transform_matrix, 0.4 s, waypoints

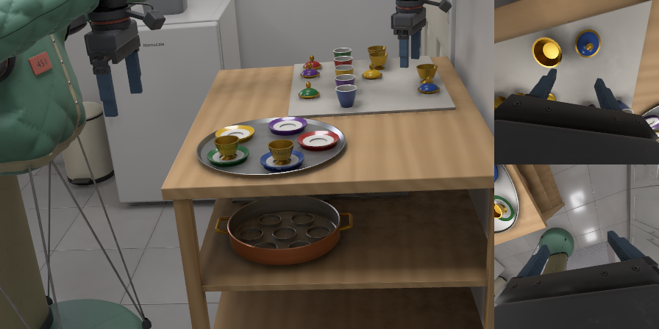R 513 -431 243, 0 0 -100, 0 -100 0, 110. L 993 290 88, -1 0 -100, -34 -94 1, 73. Base. Camera 973 -1500 594, -21 89 -40, 98 19 -9
right matrix: 1.000 -0.001 0.000 0.513 -0.001 -1.000 -0.004 -0.431 0.000 0.004 -1.000 0.243; gripper: 0.110
left matrix: 0.940 -0.341 -0.005 0.993 -0.341 -0.940 -0.005 0.290 -0.003 0.006 -1.000 0.088; gripper: 0.073
base: 0.000 0.000 0.000

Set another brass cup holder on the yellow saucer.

right matrix: 1.000 -0.001 0.000 0.513 -0.001 -1.000 -0.003 -0.431 0.000 0.003 -1.000 0.243
left matrix: 0.940 -0.341 0.001 1.037 -0.341 -0.940 0.000 0.340 0.001 -0.001 -1.000 0.075
